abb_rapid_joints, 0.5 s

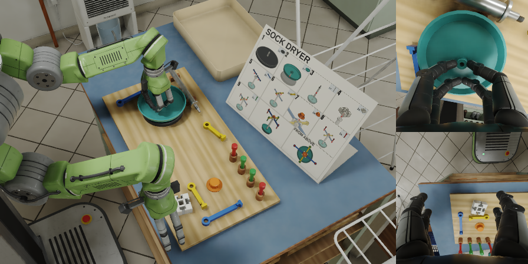R joints 34 -42 76 84 106 164 -18, 328 -364 147, 0 0 -100, 0 100 0, 126, tips 18 -74 147, 18 74 147, -18 74 147, -18 -74 147. L joints -20 1 43 63 130 135 -106, 502 45 68, -1 0 -100, 25 -97 0, 16, tips 18 15 146, 18 -17 146, -18 -7 142, -18 7 143. Torso joints 787. Base. Camera 190 -810 1108, 29 53 -80, 88 -47 0
T_ROB_R: MoveAbsJ [34.0,-41.9,75.6,84.3,106.1,163.6,-17.9], vmax, fine, tool0;
T_ROB_R: g_MoveTo 126.1;
T_ROB_R: Set_thumb [18.4,-73.8,146.7];
T_ROB_R: Set_index [18.4,73.6,146.7];
T_ROB_R: Set_middle [-18.4,73.6,146.7];
T_ROB_R: Set_ring [-18.4,-73.6,146.7];
T_ROB_L: MoveAbsJ [-19.7,0.8,43.0,62.5,129.7,135.4,-106.1], vmax, fine, tool0;
T_ROB_L: g_MoveTo 15.9;
T_ROB_L: Set_thumb [18.4,15.4,145.9];
T_ROB_L: Set_index [18.4,-16.5,145.8];
T_ROB_L: Set_middle [-18.4,-6.6,142.4];
T_ROB_L: Set_ring [-18.4,7.0,142.8];
Set_torso [787.1];
Set_base [0.0,0.0,0.0];

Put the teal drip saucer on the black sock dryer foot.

T_ROB_L: MoveAbsJ [-19.7,1.1,40.7,63.2,131.9,132.3,-104.0], vmax, fine, tool0;
T_ROB_L: g_MoveTo 0.9;
T_ROB_L: Set_thumb [18.4,7.6,142.5];
T_ROB_L: Set_index [18.4,-6.1,141.7];
T_ROB_L: Set_middle [-18.4,-4.7,141.4];
T_ROB_L: Set_ring [-18.4,5.2,142.2];
Set_base [-0.2,0.0,0.0];
